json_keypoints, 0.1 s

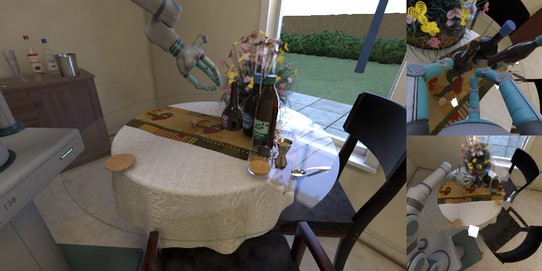R 558 501 203, 73 1 -68, 1 -100 0, 38, tips 0 -62 179, 11 6 179, -11 6 179. Camera 576 -339 430, -7 87 -48, 100 7 -2
{"arm": {"points": [470.4, 500.0, 284.7, 557.6, 530.7, 202.8, 558.5, 472.3, 202.8], "thumb": [0.0, -62.4, 178.8], "index": [10.7, 6.1, 178.8], "middle": [-10.7, 6.1, 178.8]}}

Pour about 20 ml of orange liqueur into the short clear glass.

{"arm": {"points": [481.2, 499.3, 272.3, 568.4, 529.9, 190.4, 569.3, 471.5, 190.3], "thumb": [0.0, -63.3, 179.2], "index": [10.5, 5.9, 178.7], "middle": [-10.5, 5.9, 178.7]}}
